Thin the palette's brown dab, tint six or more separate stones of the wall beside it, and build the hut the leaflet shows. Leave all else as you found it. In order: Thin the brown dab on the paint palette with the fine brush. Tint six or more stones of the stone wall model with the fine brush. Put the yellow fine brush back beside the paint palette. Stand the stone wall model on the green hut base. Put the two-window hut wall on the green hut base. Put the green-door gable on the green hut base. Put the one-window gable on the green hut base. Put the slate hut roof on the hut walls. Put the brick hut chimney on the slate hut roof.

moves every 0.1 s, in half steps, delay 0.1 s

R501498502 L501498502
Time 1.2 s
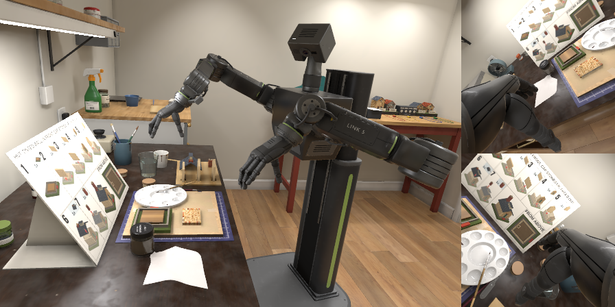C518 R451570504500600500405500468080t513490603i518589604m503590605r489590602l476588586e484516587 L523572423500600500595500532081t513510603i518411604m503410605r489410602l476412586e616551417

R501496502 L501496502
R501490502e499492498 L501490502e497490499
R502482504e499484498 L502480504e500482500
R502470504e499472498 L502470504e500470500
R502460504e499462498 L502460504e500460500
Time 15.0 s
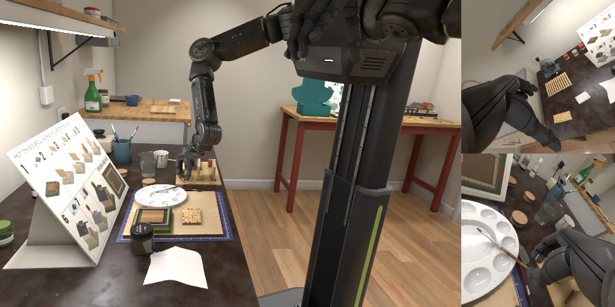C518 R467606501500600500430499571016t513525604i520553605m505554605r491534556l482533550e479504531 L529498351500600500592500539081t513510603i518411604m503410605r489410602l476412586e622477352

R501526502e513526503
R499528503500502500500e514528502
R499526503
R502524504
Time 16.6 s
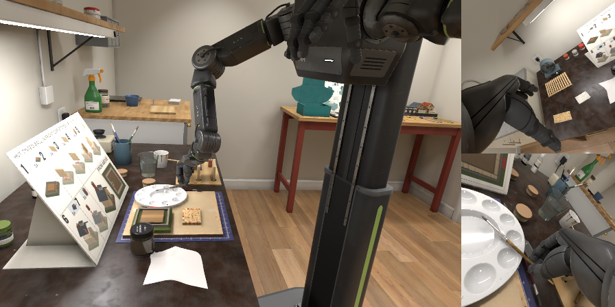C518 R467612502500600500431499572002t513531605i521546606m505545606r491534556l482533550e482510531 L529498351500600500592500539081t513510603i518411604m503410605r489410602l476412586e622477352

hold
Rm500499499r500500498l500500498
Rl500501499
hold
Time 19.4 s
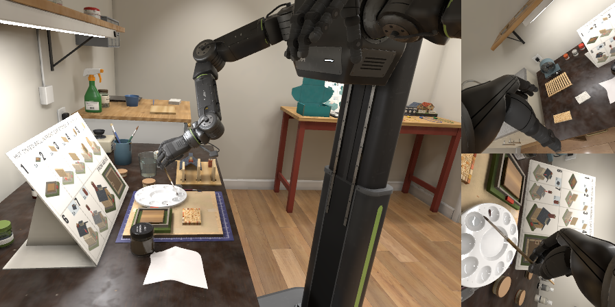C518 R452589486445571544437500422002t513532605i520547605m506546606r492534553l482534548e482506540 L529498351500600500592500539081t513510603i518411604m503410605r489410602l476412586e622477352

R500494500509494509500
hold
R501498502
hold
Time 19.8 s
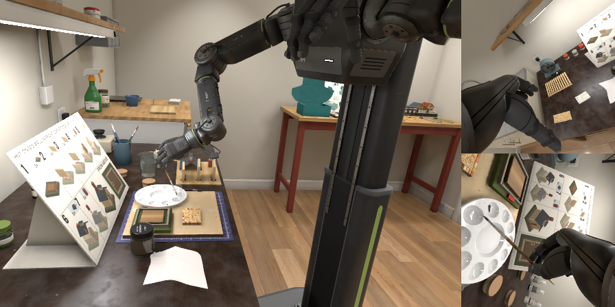C518 R452588486441567545439501421002t513532605i520547605m506546606r492534553l482534548e483507540 L529498351500600500592500539081t513510603i518411604m503410605r489410602l476412586e622478352

hold
R508502507
R514506511e510510511
R514514511498498501500e514518511
R508520507e515522508
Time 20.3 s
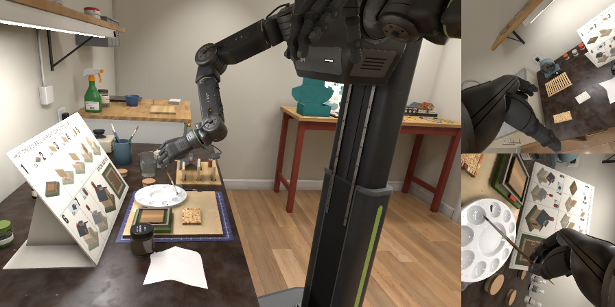C518 R453589487441567545439500420002t513532605i520547605m506546606r492534553l482534548e484509542 L529498351500600500592500539081t513510603i518411604m503410605r489410602l476412586e622477352

R503518505e513518503
R502514504
R501508502500500500500
hold
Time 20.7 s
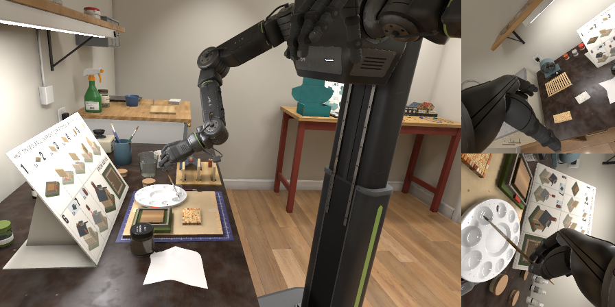C518 R454592487441567545440500420002t513532605i520547605m506546606r492534553l482534548e486511542 L529498352500600500592500539081t513510603i518411604m503410605r489410602l476412586e622477352

hold
hold
R503494501
R503488501
R501482502
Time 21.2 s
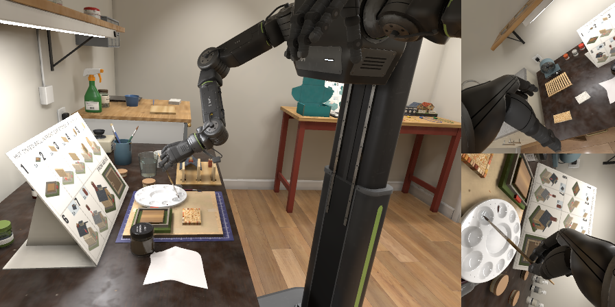C518 R454592487441567545440500420002t513532605i520547605m506546606r492534553l482534548e486511542 L529498352500600500592500539081t513510603i518411604m503410605r489410602l476412586e622477352

R498482501
R490486489
R481490476
R473496464
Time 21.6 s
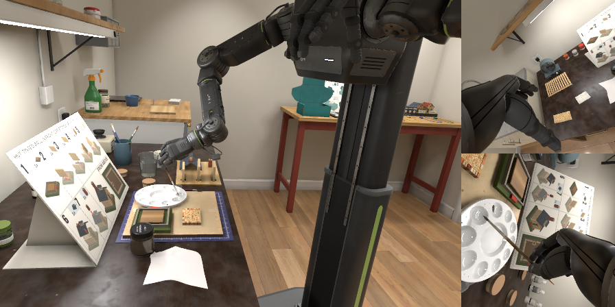C518 R452589485441567545440500420002t513532605i520547605m506546606r492534553l482534548e485510542 L529498352500600500592500539081t513510603i518411604m503410605r489410602l476412586e622477352

R469500462
R477500471
hold
hold
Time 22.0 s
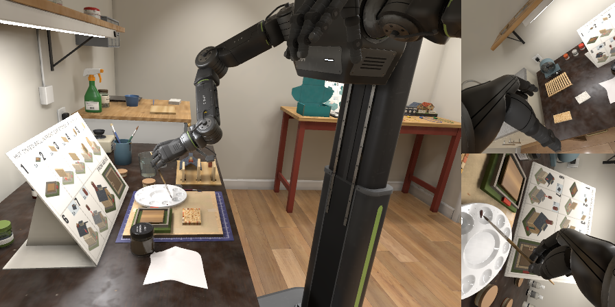C518 R448589480441567545440500420002t513532605i520547605m506546606r492534553l482534548e484511538 L529498351500600500592500539081t513510603i518411604m503410605r489410602l476412586e622477352

hold
hold
hold
R499506503
R498514505
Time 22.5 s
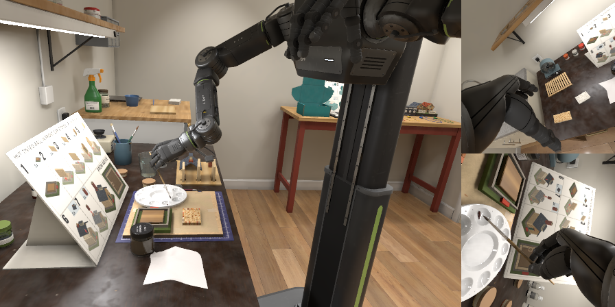C518 R448589480441567545440500420002t513532605i520547605m506546606r492534553l482534548e484511537 L529498351500600500592500539081t513510603i518411604m503410605r489410602l476412586e622477352

R498518505
R500516504
R503510501
R505506497
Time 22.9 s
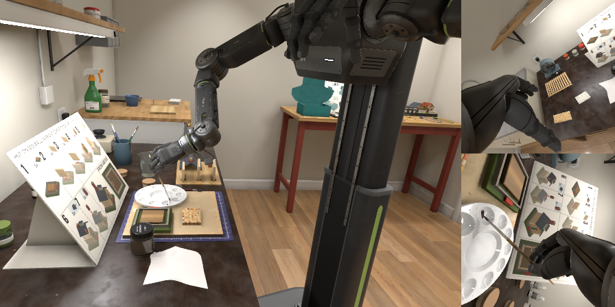C518 R448592481441567545440500420002t513532605i520547605m506546606r492534553l482534548e485512537 L529498351500600500592500539081t513510603i518411604m503410605r489410602l476412586e622477352

R507502492
R506500490e495500485
hold
R499498498
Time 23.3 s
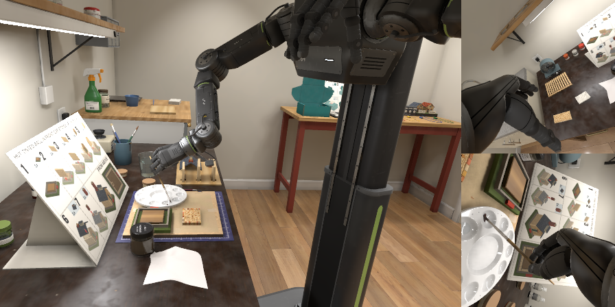C518 R448592479441567545440500420002t513532605i520547605m506546606r492534553l482534548e484512535 L529498351500600500592500539081t513510603i518411604m503410605r489410602l476412586e622477352

R497500508
R496500513500502500500
R496498515
hold
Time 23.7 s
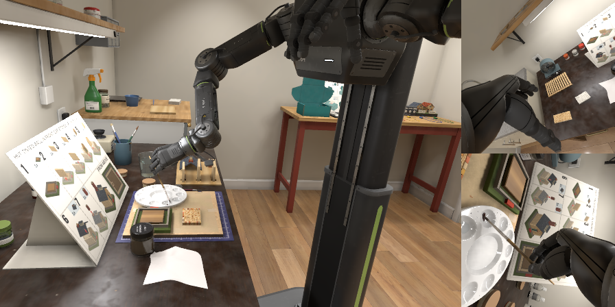C518 R448593480441567545439500420002t513532605i520547605m506546606r492534553l482534548e484512535 L529498351500600500592500539081t513510603i518411604m503410605r489410602l476412586e622477352

R504498503
R504498496
R505496493
R503490496
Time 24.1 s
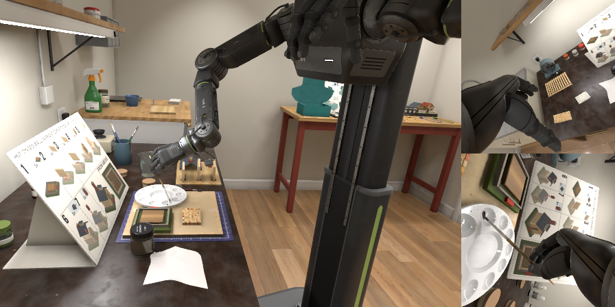C518 R448592480441567545439500421002t513532605i520547605m506546606r492534553l482534548e484512536 L529498351500600500592500539081t513510603i518411604m503410605r489410602l476412586e622477352

R503486501
R503482505
R511484517
R522488529
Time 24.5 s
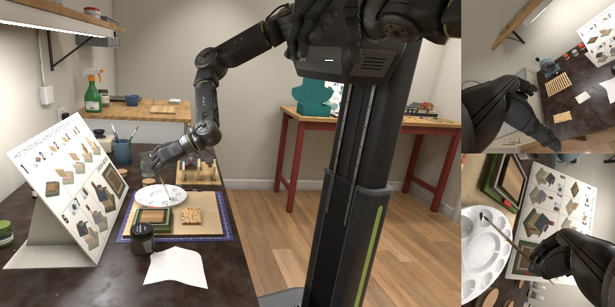C518 R448590480441567545439500421002t513532605i520547605m506546606r492534553l482534548e484511537 L529498351500600500592500539081t513510603i518411604m503410605r489410602l476412586e622477352

R530494541
R531500543
R521510532
R508520516
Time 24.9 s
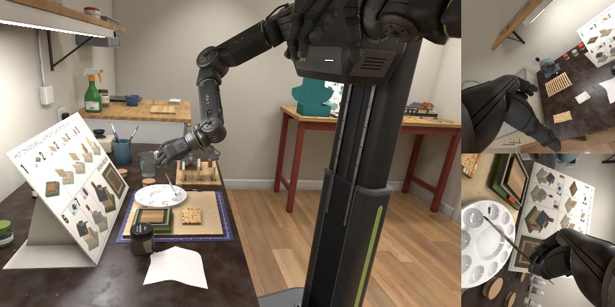C518 R452589485441567545439500421002t513532605i520547605m506546606r492534553l482534548e485510541 L529498352500600500592500539081t513510603i518411604m503410605r489410602l476412586e622477352

R504518503
R505512497
R511504499
R513500504e499498498
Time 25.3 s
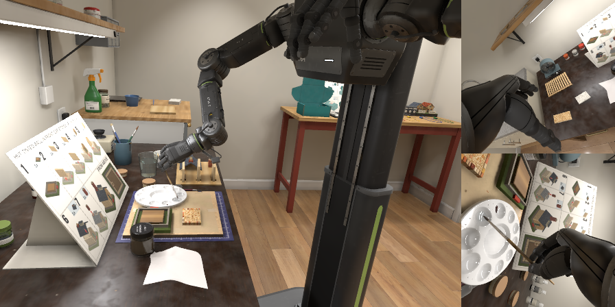C518 R453592486441567545439500421002t513532605i520547605m506546606r492534553l482534548e486512542 L529498351500600500592500539081t513510603i518411604m503410605r489410602l476412586e622477352

R510500511
R502500513
R495500512
R490498507
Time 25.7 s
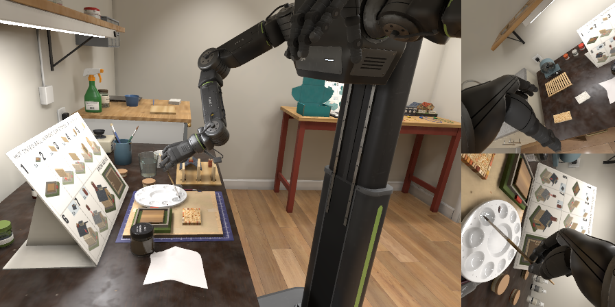C518 R454592487441567545439500421002t513532605i520547605m506546606r492534553l482534548e486512542 L529498352500600500592500539081t513510603i518411604m503410605r489410602l476412586e622477352

R491498500
R495498494
R500500491
R507498492
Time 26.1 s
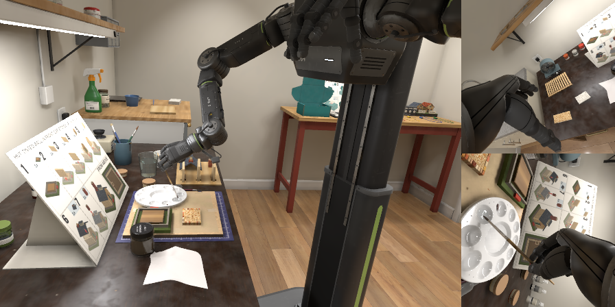C518 R453592487441567545439500421002t513532605i520547605m506546606r492534553l482534548e486511542 L529498352500600500592500539081t513510603i518411604m503410605r489410602l476412586e622477352

R508494498
R506488504
R504484507
R500480504
